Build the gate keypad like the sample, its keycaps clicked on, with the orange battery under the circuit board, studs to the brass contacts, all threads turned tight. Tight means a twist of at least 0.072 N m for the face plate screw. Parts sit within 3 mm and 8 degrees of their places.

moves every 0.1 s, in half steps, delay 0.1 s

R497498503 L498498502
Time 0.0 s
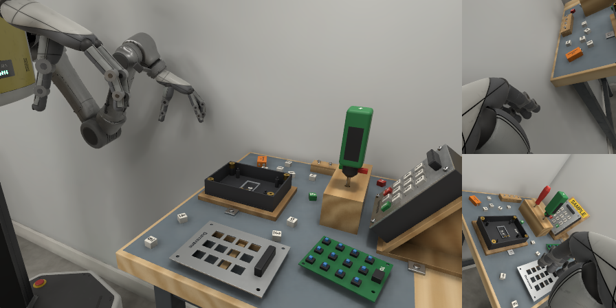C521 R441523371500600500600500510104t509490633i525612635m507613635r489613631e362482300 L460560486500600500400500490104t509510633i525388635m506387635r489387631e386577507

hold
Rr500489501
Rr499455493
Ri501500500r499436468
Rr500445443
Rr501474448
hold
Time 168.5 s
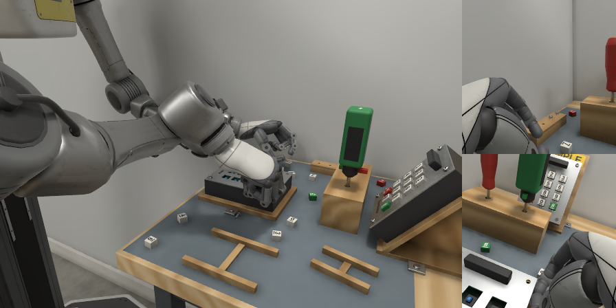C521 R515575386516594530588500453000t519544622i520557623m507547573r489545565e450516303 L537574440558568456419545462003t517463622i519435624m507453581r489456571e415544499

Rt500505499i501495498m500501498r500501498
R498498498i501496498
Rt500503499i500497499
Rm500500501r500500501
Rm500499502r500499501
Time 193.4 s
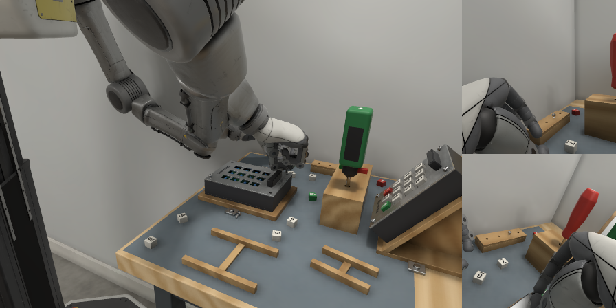C521 R531569410513596525599486501000t518544622i519560624m507547574r489545565e488487318 L538575440558568456419545462003t517463622i519435624m507453581r489456571e415544499

R498506500
hold
hold
hold
R500500498
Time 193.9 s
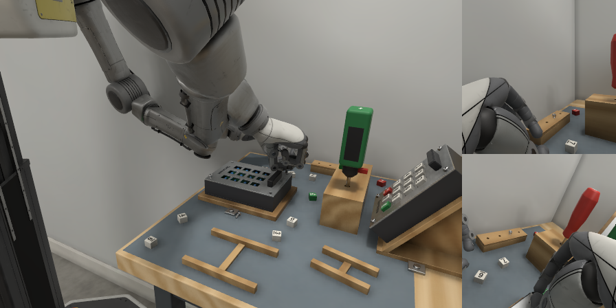C521 R531569410513596525599486501000t519544622i519561625m507547574r489545565e488487318 L538575441558568456419545462003t517463622i519435624m507453581r489456571e415544499

R500496500
R498494500500506498500
R496494501500512498500
R494496501500518500500e503510516
R497496503500524500500
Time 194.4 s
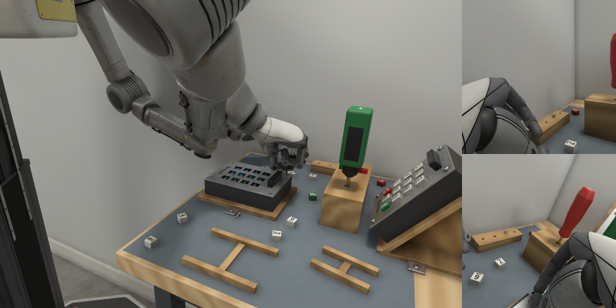C521 R531569410515596524599486494000t519544622i519561624m507547574r489545565e488488319 L538575440558568456419545462003t517463622i519435624m507453581r489456571e415544499

R497498503500528498500
R496500501500528498500
R496500501500526500500e504520528
R496500501500524500500
hold
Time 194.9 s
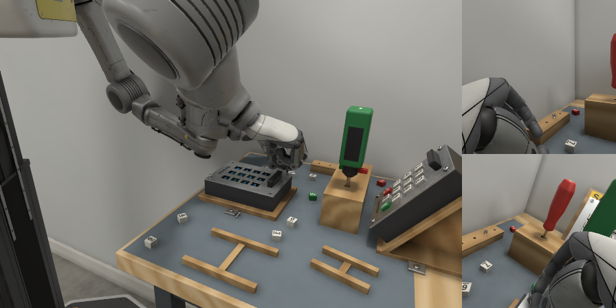C521 R531569410521596521595486471000t519544622i519560624m507547574r489545565e488493324 L538575440558568456419545462003t517463622i519435624m507453581r489456571e415544499

R496500501498504498500
R498498500
R498498500
hold
R498498500
R497498497
hold
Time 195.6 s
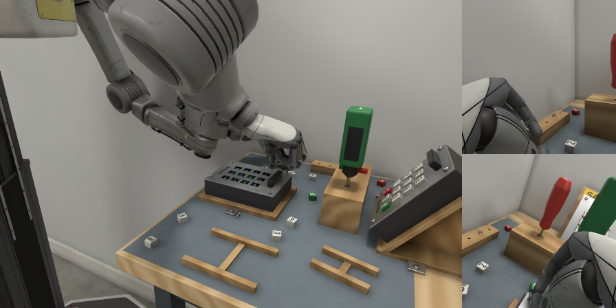C521 R531569410522596519593485467000t519544622i519560624m507547574r489545565e488495326 L538575440558568456419545462003t517463622i519435624m507453581r489456571e415544499

R495498497
hold
hold
R498500500
R498502500
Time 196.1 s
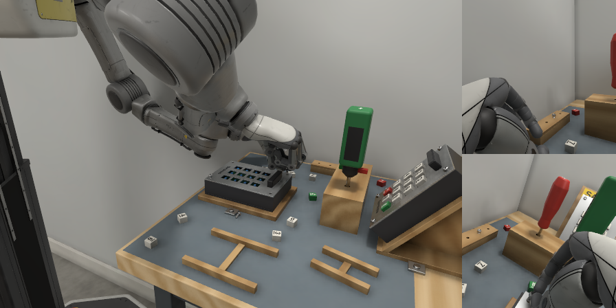C521 R530569409522596519593485467000t519544622i519560624m507547574r489545565e488495325 L538575440558568456419545462003t517463622i519435624m507453581r489456571e415544499

R498502500
R498502500
hold
hold
hold
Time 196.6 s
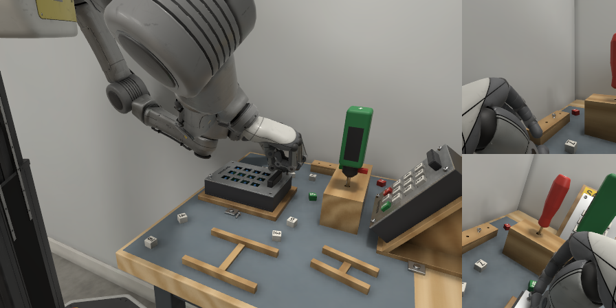C521 R530570409522596519593485467000t519544622i519560624m507547574r489545565e488496325 L538575440558568456419545462003t517463622i519435624m507453581r489456571e415544499

R497498503
hold
R497500505
R497500507
hold
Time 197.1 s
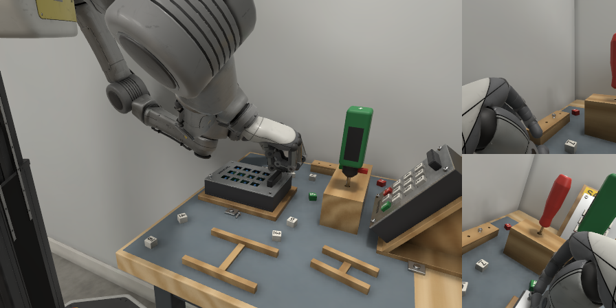C521 R530570409522596519593485467000t519544622i519560624m507547574r489545565e488496326 L538575440558568456419545462003t517463622i519435624m507453581r489456571e415544499

R499498504
hold
hold
hold
hold
R498498502
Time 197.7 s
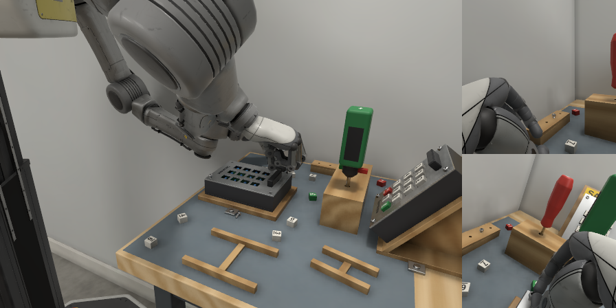C521 R530570410522596519593485467000t519544622i519560624m507547574r489545565e488496326 L538575440558568456419545462003t517463622i519435624m507453581r489456571e415544499

hold
R498500502
R498502500
hold
hold
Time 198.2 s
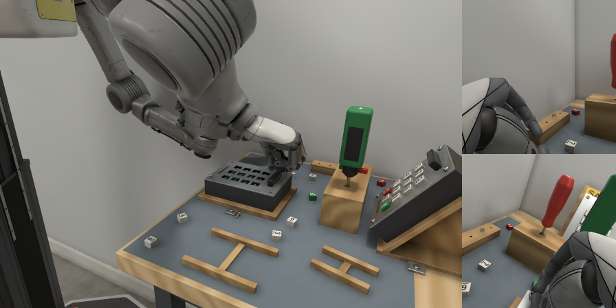C521 R530571410522596519593485467000t519544622i519560624m507547574r489545565e488496327 L538575440558568456419545462003t517463622i519435624m507453581r489456571e415544499

hold
R496500501
R496502501
R498502500
hold
hold
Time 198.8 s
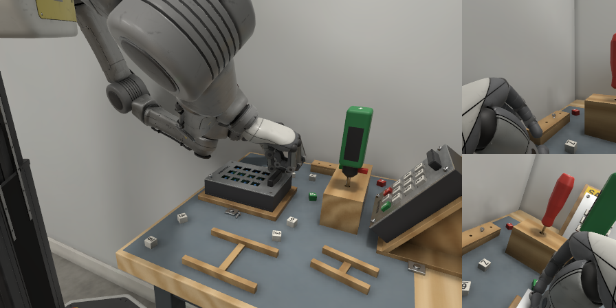C521 R530571410522596519593485467000t519544622i519560624m507547574r489545565e488497327 L538575440558568456419545462003t517463622i519435624m507453581r489456571e415544499

R498498500
R498494500
hold
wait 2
Rt500501500i500498499 L476482501497500503500
R498494500t500499500i500499500 L453466500493498508500
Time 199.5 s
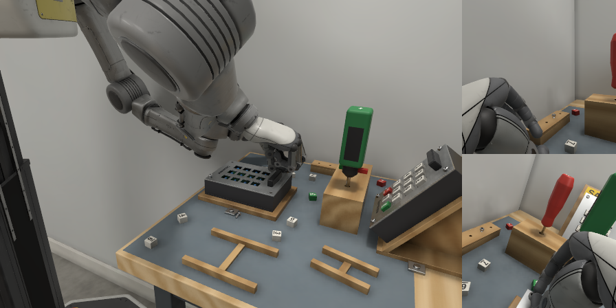C521 R530571410522596519593485467000t519544622i519560624m507547574r489545565e488497327 L537574440558568456419544462003t517463622i519435624m507453581r489456571e413544500

R498478502i500501500e511482502 L431454501490496512500e465500538
R506464507497496503500t500497500i500503500m500500501r500500501 L416448502489496515500e461498547
R534460525489486507500t499494500i499506500m500500502r500499503 L407450504485498518500e453496545
R564464547483474508500t499494500i499504500m500501504r500499504 L404454509485498518500e447496540
R585474561477466507500r500499504 L401460516486496520500e441494540
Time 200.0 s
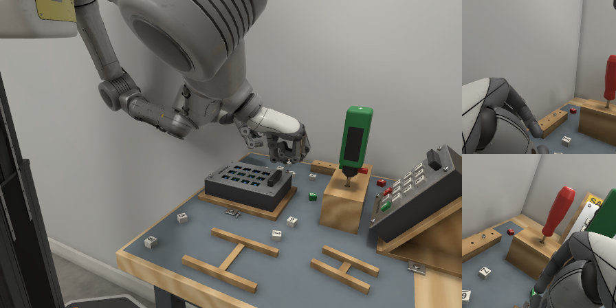C521 R533565412519597517595486472000t518541622i519562624m507547574r489544566e492491328 L519563440552570451416531456003t517464622i518435624m507453581r489456571e404544509

R594488565473462508500m500500502 L400468522484496522500e439492538
R597496569477468507500m500500502r500500502 L398478529482496522500e431486540
R595504567486478503500m500500502 L397488535482496522500e423482542
R589514560494488499500m500500502 L400502541484496520500e420476544
R579524552m500500502 L409514541484496520500e420470546
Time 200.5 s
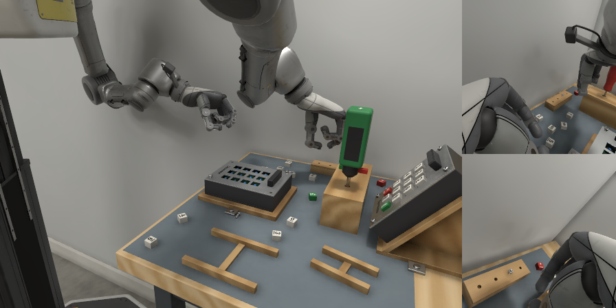C521 R559563429509600501600490502003t517537622i518565624m507547578r489544571e503479350 L492556447540570442414508450003t517464622i518435624m507453581r489456571e384541519

R555532537 L426520537485496518500e433470539
R531532520 L445520531490498512500
R511522506 L471514517495500507500
L490504502
R499500496
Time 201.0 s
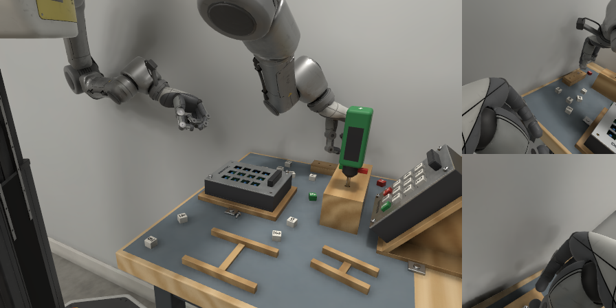C521 R572570438510600500599490504003t517537622i518565624m507547580r489544571e502484365 L475560455533568435415491448003t517464622i518435624m507453581r489456571e367535528

hold
hold
hold
hold
R497500497 L498500498
hold
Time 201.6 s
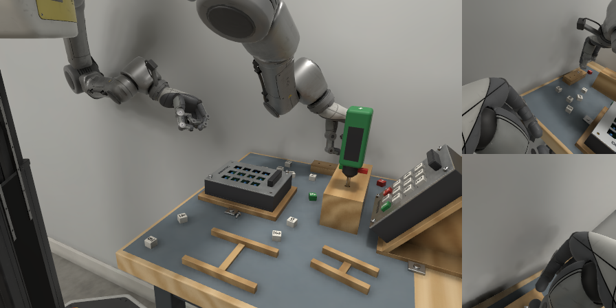C521 R572570438510599501599490504003t517537622i518565624m507547580r489544571e502485365 L475560455533569435415491448003t517464622i518435624m507453581r489456571e368534528

hold
hold
R499512496
R499526496
R498532498
R498530498
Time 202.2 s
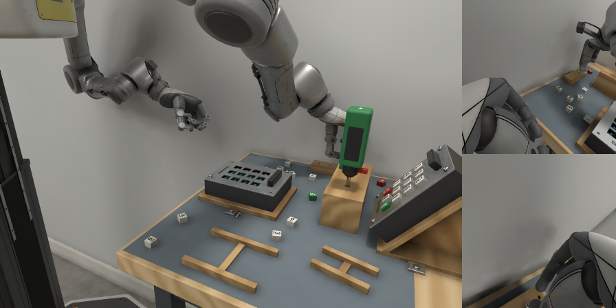C521 R572573437510599501599490504003t517537622i518565624m507547580r489544571e501487366 L475561455532569435415491448003t517464622i518435624m507453581r489456571e367534528

R498518498
hold
hold
hold
Rt501503500i501496500
Rt501505500i501494500
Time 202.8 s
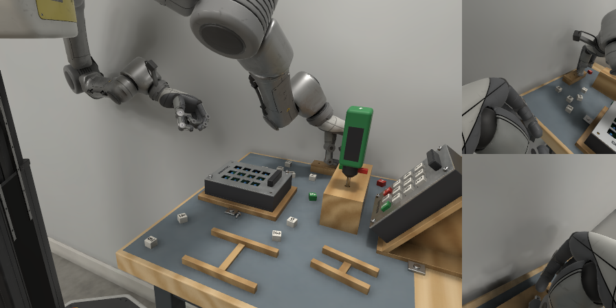C521 R572578438510599501599490504003t517537622i518565624m507547580r489544571e500491367 L475560455533569435415491448003t517464622i518435624m507453581r489456571e367534528

hold
Rt501505500i500494499
Rt501505500i500495499
Rt500501500i500498499
Rt500503498i501496497m500500498r500500498
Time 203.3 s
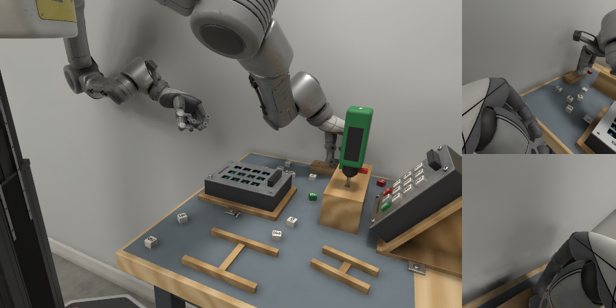C521 R572578438510599501599490504000t518541623i519560625m507547580r489544571e500490367 L475560455533569435415491448003t517464622i518435624m507453581r489456571e367534528

Rm500500497r500500497
R498496498t501505498i501495498m500500496r500500497
R498488498m500500497r500500497
R494482499
R488478501m500500498r500501498
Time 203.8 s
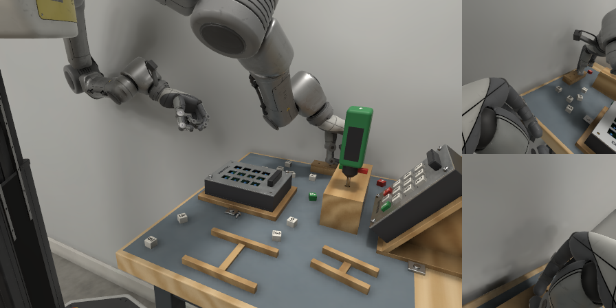C521 R572577438510599501599490504000t518541623i519559624m507547576r489544568e500490367 L475561455532569435415491448003t517464622i518435624m507453581r489456571e367534528

R474474502e508482490
R455468502e510476479
R438462495e509478465
R422462482e506480452
R415464470e502482444
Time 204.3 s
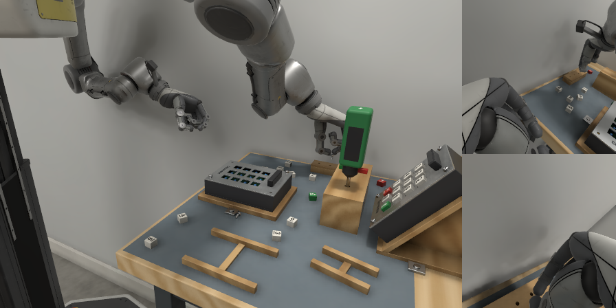C521 R561569437511599501599489504000t518541623i519559624m507547574r489545566e502484357 L475561455532569435415491448003t517464622i518435624m507453581r489456571e367534528

R413470458e499486439
R415476451e494488438
R416480445e490490439
R419482440e486492438
R422488435e484494436
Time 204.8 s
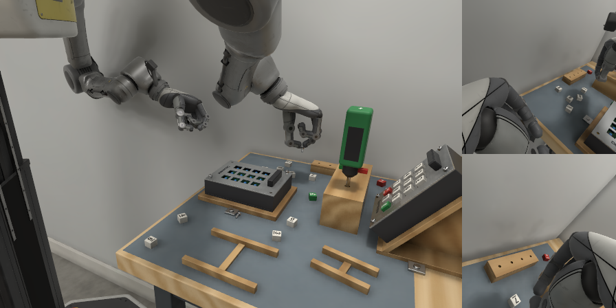C521 R541562427511599501599489504000t518541623i519559624m507547574r489545566e501481343 L475560455532569435415491448003t517464622i518435624m507453581r489456571e367534528

R427494430e479496435
R431496427e475498434
R436500422e470496431
R443506418e466496428
R457514417e462496431
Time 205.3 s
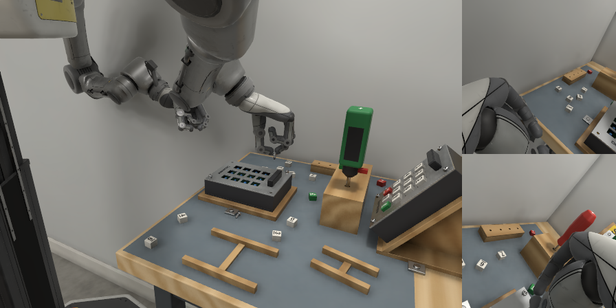C521 R522560408511599501599489504000t518541623i519559625m507547574r489545566e494480324 L475560455532569435415491448003t517464622i518435624m507453581r489456571e368534528

R478522421e463492436
R500526436e471492453
R513524456e484492473
R515516476
hold
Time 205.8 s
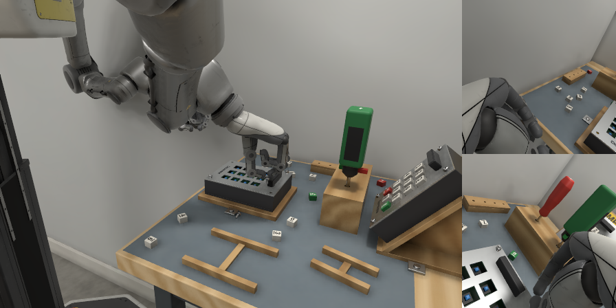C521 R518565390511599501599489504000t518541623i519559625m507547574r489545566e486478310 L475560455532569435415491448003t517464622i518435624m507453581r489456571e368534528

hold
hold
hold
R500504500
R500510502
